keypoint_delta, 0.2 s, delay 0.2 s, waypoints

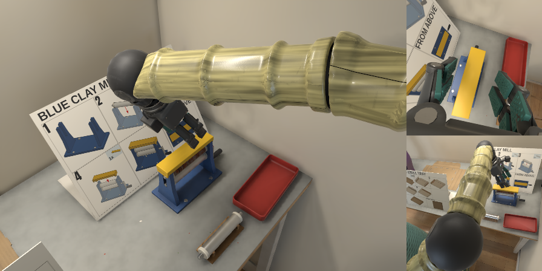R -45 505 549, 32 87 37, 75 0 -66, 68. Base. Camera 710, 0 69 72, 100 0 0

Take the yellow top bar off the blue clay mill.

R506508507500499500500500500 B500500500
